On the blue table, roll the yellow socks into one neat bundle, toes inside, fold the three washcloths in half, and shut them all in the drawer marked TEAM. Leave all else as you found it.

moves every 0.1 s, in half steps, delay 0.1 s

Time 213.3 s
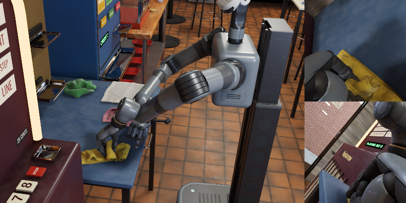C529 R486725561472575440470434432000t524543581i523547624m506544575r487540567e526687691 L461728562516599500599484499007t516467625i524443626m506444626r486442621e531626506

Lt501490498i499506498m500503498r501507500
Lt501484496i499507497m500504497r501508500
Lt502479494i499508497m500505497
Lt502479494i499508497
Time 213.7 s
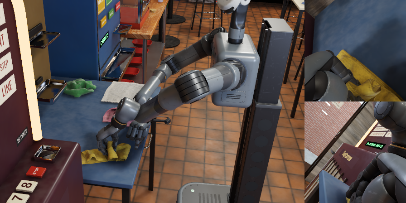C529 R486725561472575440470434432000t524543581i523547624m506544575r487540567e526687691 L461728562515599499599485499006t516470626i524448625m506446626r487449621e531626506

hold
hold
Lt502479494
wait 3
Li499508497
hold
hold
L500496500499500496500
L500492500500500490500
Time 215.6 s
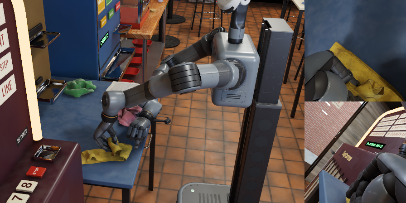C529 R486725561472575440470434432000t524543581i523547624m506544575r487540567e526687691 L463722562549587499587451500005t515469625i524449625m506447625r487452621e524622512

L512496500500500474500
L516498501500500472500
L516498501500500472500
L516500499500500474500
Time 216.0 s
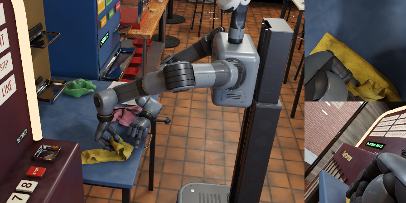C529 R486725561472575440470434432000t524543581i523547624m506544575r487540567e526687691 L467721562566575499575434500005t515469625i524449625m506447625r487452621e520623516

L518500499500500474500
L522502500500500472500
L525506502500500474500
L528510500500500474500e484512517
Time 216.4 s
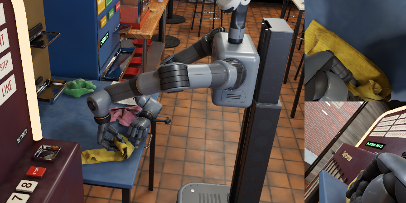C529 R486725561472575440470434432000t524543581i523547624m506544575r487540567e526687691 L472721562578563499563422500005t515469625i524449625m506447625r487452621e517625519

L526514500500500472500e479516524
L520516501500500474500
L508518499
L498518498
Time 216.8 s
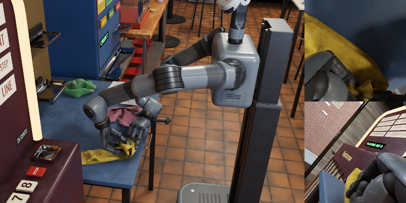C529 R486725561472575440470434432000t524543581i523547624m506544575r487540567e526687691 L477724562588547499547412500005t515470625i524449625m506447625r487452621e512630524

L494516499
L492512499
L494508501
L498502500
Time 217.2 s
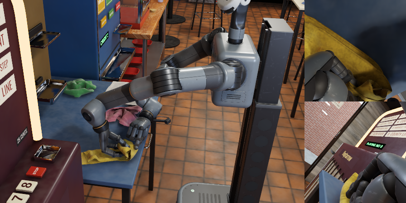C529 R486725561472575440470434432000t524543581i523547624m506544575r487540567e526687691 L475727562588547499547412500005t515469625i524449625m506447625r487452621e511632525

hold
hold
hold
hold
R502500500498504500500
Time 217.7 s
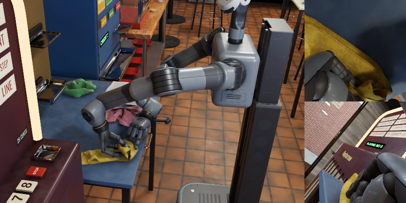C529 R486725561472575440470434432000t524543581i523547624m506544575r487540567e526687691 L475727561588547499547412500005t515470625i524449625m506447625r487452621e511632525

R502500500496508503500
R502500502496512503500e552558494
R502502502497516505500
R502502502493520505500
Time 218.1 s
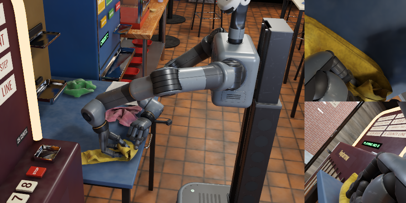C529 R486725561467573440466432435000t524543581i523547624m506544575r487540567e536699690 L475727561588547499547412500005t515470625i524449625m506447625r487452621e511632525

R502500502493522505500
R500502502493522505500
R499502504494516503500
R497502505
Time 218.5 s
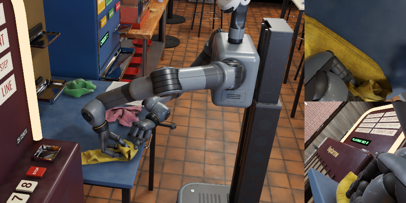C529 R486725561457569442460428444000t524543581i523547624m506544575r487540567e551710685 L475727562588547499547412500005t515470625i524449625m506447625r487452621e511632525

R496498503498502500500
hold
hold
hold
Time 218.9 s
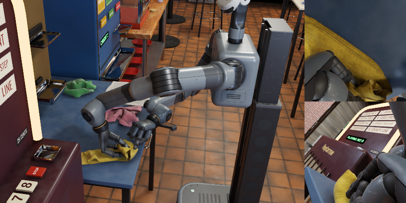C529 R486725562455568442458427446000t524543581i523547624m506544575r487540567e555712683 L475727562588547499547412500005t515469625i524449625m506447625r487452621e511632525

hold
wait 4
L502498500
L502496500t502485496i500501500m500500499r500495501
L504494499t502501499i501486502m500488500r499486501
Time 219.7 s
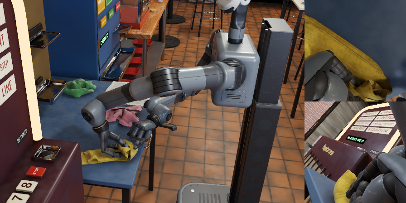C529 R486725562455568442458427446000t524543581i523547624m506544575r487540567e555712683 L476727561588547499547412500005t515470625i524449625m506447625r487452621e511632525

L504492501t501515499i502475501m500476501r497468502
L504492501t501519498i503474498m500480499r498475500
L502494500t501517498i502480496m500483498r499486499
L502496500t500508499i501490498m500482498r499494498
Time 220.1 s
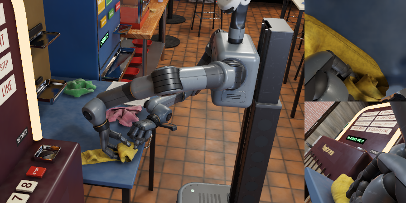C529 R486725562455568442459427446000t524543581i523547624m506544575r487540567e555712683 L476725562588547499547412500038t517482624i526426626m506430624r485424623e512631524

L502498500t500502500m500483499
L502498500m500484500
L500498498m500486500
L500498498m500488501
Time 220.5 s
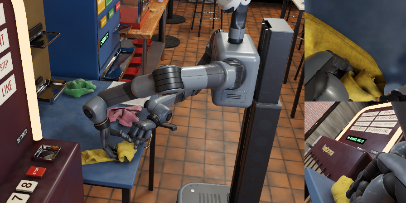C529 R486725562455568442459427446000t524543581i523547624m506544575r487540567e555712683 L477723562588548499548412500051t517487624i527419625m506420623r484420621e513630523

L500498500i500501500
L500498500m500492502
L500498500
L500496500m500496502
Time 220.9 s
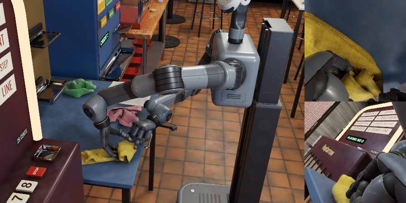C529 R486725562455568442458427446000t524543581i523547624m506544575r487540567e555712683 L477722562588547499547412500053t517487624i527420625m506415624r484420621e513629523

L500494500m500498501
L498494500m500500501
L498494500m500502500
L498496500m500504500
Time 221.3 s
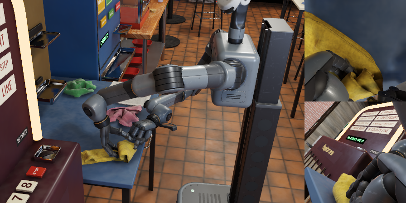C529 R486725562455568442458427446000t524543581i523547624m506544575r487540567e555712683 L477721561588547499547412500054t517487624i527420625m506412625r484420621e513629523

L498498500m500506499
Lm500505499
hold
L500500500m500502500
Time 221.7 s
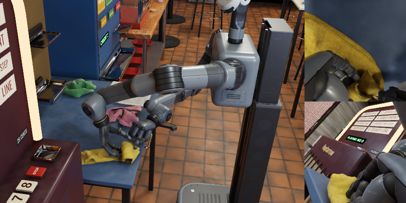C529 R486725562455568442458427446000t524543581i523547624m506544575r487540567e555712683 L476721562588547499547412500051t517487624i527420625m506418625r484420621e513629523

hold
hold
L492498501501500504500
L484494501500500510500
L480488499501500516500
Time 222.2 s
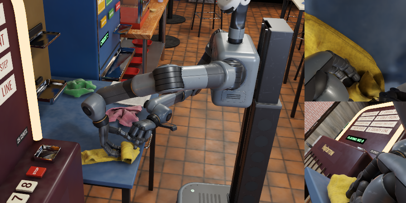C529 R486725562455568442458427446000t524543581i523547624m506544575r487540567e555712683 L474720562587550499550413500050t517487624i527420625m506420625r484420621e513628523

L482486499501500520500
L490486500500500524500e523472480
L496484499499502531500e534466472
L500482500499502533500e541470465
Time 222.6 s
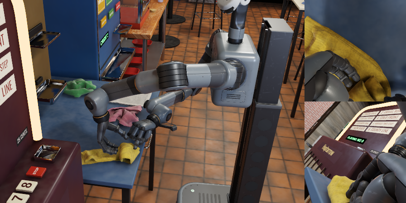C529 R486725562455568442458427446000t524543581i523547624m506544575r487540567e555712683 L471718561576565498565424499050t517487624i527420625m506420625r484420621e518623518

L504482499501502532500e545476463
L504482499501502532500e545480464
L502482500501502532500e545484466
L504484499501502530500
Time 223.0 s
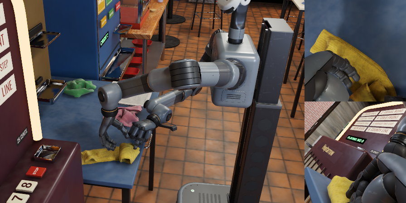C529 R486725562455568442458427446000t524543581i523547624m506544575r487540567e555712683 L471715561557582498582443498050t517487624i527420625m506420625r484420621e528618511

L504486501500502528500
L504488501501502520500
L502492500500502514500
L500496500
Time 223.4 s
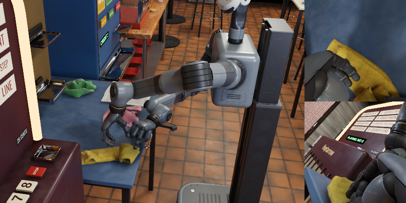C529 R486725562455568442459427446000t524543581i523547624m506544575r487540567e555712683 L471712561543590498590457496050t517487624i527420625m506420625r484420621e535618506

L500498500500500502500
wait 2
L502502500
Le501516494
Le504530487
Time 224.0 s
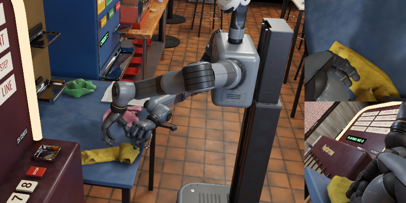C529 R486725562455568442458427446000t524543581i523547624m506544575r487540567e555712683 L471712561542591498591458496050t517487624i527420625m506420625r484420621e535618506

Le506536485
Le508534485
Le506532487
Le504534489
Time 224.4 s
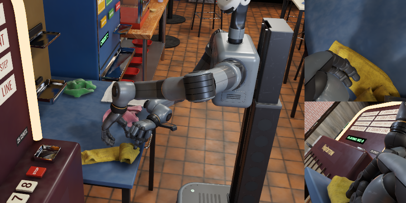C529 R486725562455568442458427446000t524543581i523547624m506544575r487540567e555712683 L471712561542591498591458496050t517487624i527420625m506420625r484420621e537625502

Le506534489
Le505536491
L502502500e507532491
L502502500498500498500e503534493
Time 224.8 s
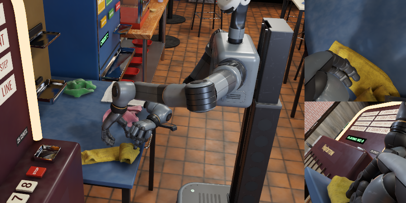C529 R486725562455568442458427446000t524543581i523547624m506544575r487540567e555712683 L471712561542591498591458496050t517487624i527420625m506420625r484420621e538634500

Le503538493
Le505542493
Le507542493
Re500500500 L500502502e506548497
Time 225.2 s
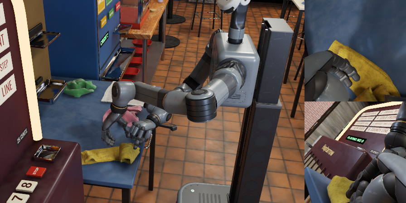C529 R486725562455568442458427446000t524543581i523547624m506544575r487540567e555712683 L471712561542591498591458496050t517487624i527420625m506420625r484420621e539643498

Le508550497
L502502502e504554501
L502502502500502500500e507560503
R503498506502498500500 L502500502e507548503
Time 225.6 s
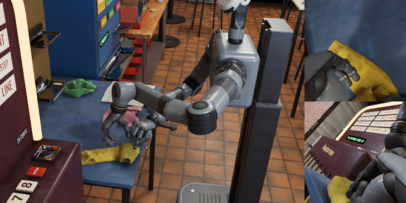C529 R486725562455568442458427446000t524543581i523547624m506544575r487540567e555712683 L471712561542591498591458497050t517487624i527420625m506420625r484420621e540651498

R508494513504494497500 L504498501501502504500e510520498
R510490525505490495500 L508496501499502508500
R512486535509488494500 L512496500500502510500
R509482541509486494500 L514496500500502512500
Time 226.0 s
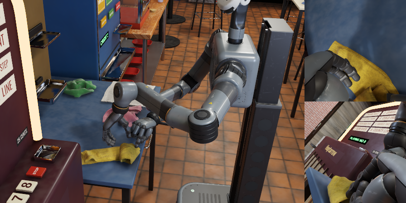C529 R487724565458570442459429443000t524543581i523547624m506544575r487540567e551709688 L472712561539592498592461495050t517487624i527420625m506420625r484420621e543657498

R503478546509484493500 L518496497501502516500
R494478550511482492500e414394570 L520496497501504518500
R484476551511482494500e409368563 L520496497503504516500
R474478553509484494500e413348548 L520498497503504516500
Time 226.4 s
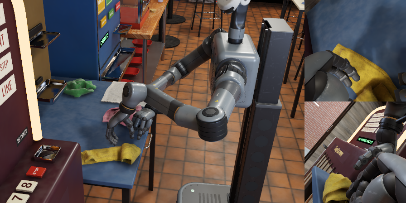C529 R488719576470577444464436432000t524543581i523547624m506544575r487540567e533687706 L476711561527596497596473493050t517487624i527420625m506420625r484420621e551651493

R469480549509484494500e421336527 L522498497501502518500
R465486546509486494500e436336502 L524500496501502518500
R460490543508490497500e449350486 L524500496501504518500e537458492
R465496536506490497500e466384479 L513490468500494522500e544424499
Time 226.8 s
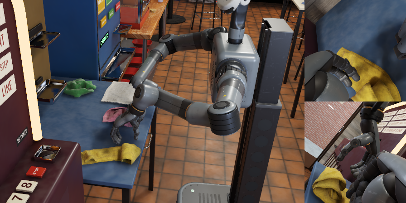C529 R482716587478581446470442425000t524543581i523547624m506544575r487540567e519654708 L480711560514599498599486491050t517487624i527420625m506420625r484420621e559642491

R470498529e478418477 L499478445498486525500
R475498522504496499500e487442480 L505486479499498516500e500334551
R473498522504496499500e491454479 L525510541503516504500e454348580
R467500523504494497500 L531522556505518503500e440370597
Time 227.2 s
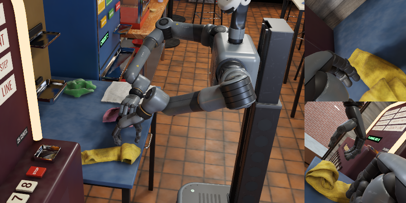C529 R476716592481583448472444422000t524543581i523547624m506544575r487540567e516642705 L480708553500600498600500496050t517487624i527420625m506420625r484420621e563620496

R463500524504494497500 L532518521503510506500e461402587
R468500517504496499500 L527510492501504506500e495452543
R479498509 L518504489501502506500e509492503
R490500504 L509502494503500504500e509506493
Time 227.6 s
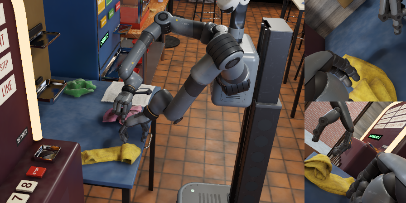C529 R469716598484584449474446420000t524543581i523547624m506544575r487540567e515634700 L487712560496600499599504486050t517487624i527420625m506420625r484420621e555599512

Le503502495
L498500500
hold
hold
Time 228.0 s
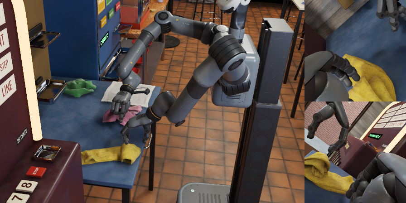C529 R467716598484585449474447419000t524543581i523547624m506544575r487540567e514633699 L487712559495600500599505487050t517487624i527420625m506420625r484420621e556600511

hold
L502498498
R502500500
hold
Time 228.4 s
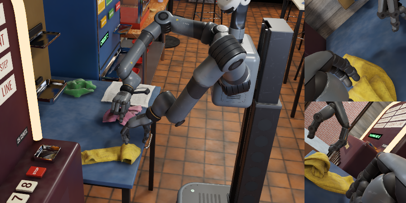C529 R467716598484585449474447419000t524543581i523547624m506544575r487540567e514633699 L488712559495600501599505487050t517487624i527420625m506420625r484420621e556599511

hold
R500498500
L504502497e498492511
L510504496e495484519
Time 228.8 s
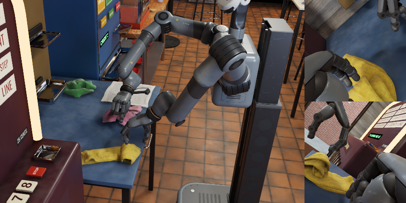C529 R468716598484585449474447419000t524543581i523547624m506544575r487540567e514633699 L488712559495600501599505487050t517487624i527420625m506420625r484420621e556599511

L515504496e493480521
L520506497500500498500e492480524
L520512497e491486520
L519516495499500496500e490494514
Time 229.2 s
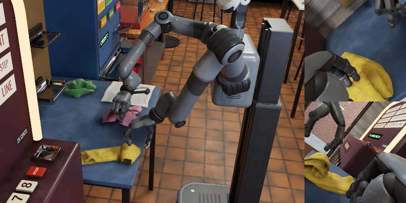C529 R468716598484585449474447419000t524543581i523547624m506544575r487540567e514633699 L492714558495600500599505487050t517487624i527420625m506420625r484420621e555595516

L517516495e492502503
L514518498500500498500e493510493
L510524500500500498500e491522481
L508526499499500496500e490530475
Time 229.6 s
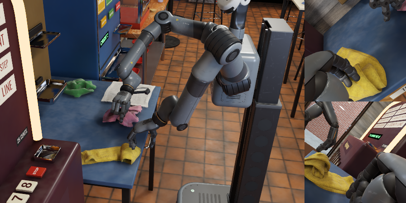C529 R468716598484585449474447419000t524543581i523547624m506544575r487540567e514633699 L495717557497600500599503487050t517487624i527420625m506420625r484420621e553596516

L506526499499500496500e490528477
L502522500500500498500e491526481
L496514501500500502500e495524483
L490508502501500506500
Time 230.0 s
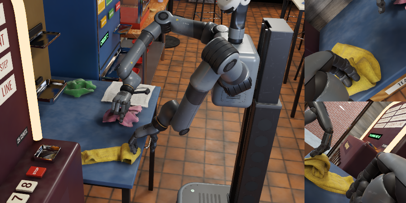C529 R468716598484585449474447419000t524543581i523547624m506544575r487540567e514633699 L495722557499600500599501487050t517487624i527420625m506420625r484420621e551602511

L482506503502500510500
L474504504502500510500
L470504505502500510500
L473504506501502508500
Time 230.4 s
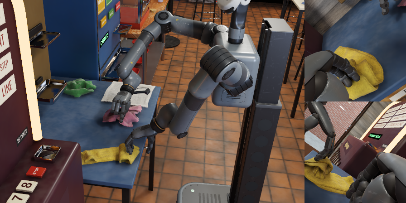C529 R468716598484585449474447419000t524543581i523547624m506544575r487540567e514633699 L491723558492600501599508487050t517487624i527420625m506420625r484420621e550607508

L476506504501502508500e482514503
L476508504501500508500e481512505
L479508505501500508500
L479510505501500506500
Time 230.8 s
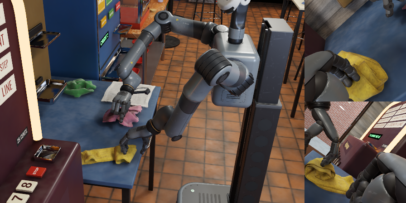C529 R468716598484585449474447419000t524543581i523547624m506544575r487540567e514633699 L485725559486599501598514487050t517487624i527420625m506420625r484420621e546610508

L478512503501500506500
L480512503501500506500
L482512503500500502500
L484512503500500498500
